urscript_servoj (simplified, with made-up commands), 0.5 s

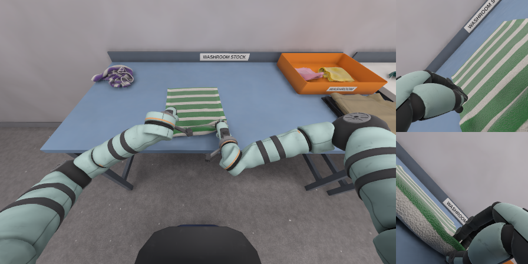R joints 85 47 -102 117 20 -104 150, 555 -88 821, 64 4 -77, 76 5 64, 9, tips 12 28 105, 18 48 106, 3 50 105. L joints 55 35 -43 119 48 -118 104, 551 97 868, 27 1 -96, -96 -6 -27, 0, tips 19 -65 85, 18 -69 106, 3 -61 105. Torso joints 173. Base. Head 0 40. Camera 190 0 1279, 60 0 -80, 0 -100 0
right: servoj([1.4784, 0.8123, -1.7841, 2.0508, 0.3517, -1.8222, 2.6183])
right: rq_move(228)
right: set_thumb([0.012, 0.028, 0.105])
right: set_index([0.018, 0.048, 0.106])
right: set_middle([0.003, 0.050, 0.105])
left: servoj([0.9627, 0.6108, -0.7418, 2.0701, 0.8451, -2.0549, 1.8170])
left: rq_move(255)
left: set_thumb([0.019, -0.065, 0.085])
left: set_index([0.018, -0.069, 0.106])
left: set_middle([0.003, -0.061, 0.105])
set_torso([0.173])
set_base([0.000, 0.000, 0.0000])
set_head([-0.0007, 0.7014])

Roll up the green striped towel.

right: servoj([1.4756, 0.8097, -1.7860, 2.0468, 0.3492, -1.8206, 2.6197])
right: rq_move(237)
right: set_thumb([0.012, 0.030, 0.105])
right: set_index([0.018, 0.047, 0.105])
right: set_middle([0.003, 0.049, 0.105])
left: servoj([0.8957, 0.6606, -0.9168, 2.1861, 0.4112, -1.9576, 1.9051])
left: rq_move(105)
left: set_thumb([0.015, -0.009, 0.105])
left: set_middle([0.003, -0.070, 0.105])
set_base([0.000, 0.000, -0.0001])
set_head([-0.0024, 0.7010])
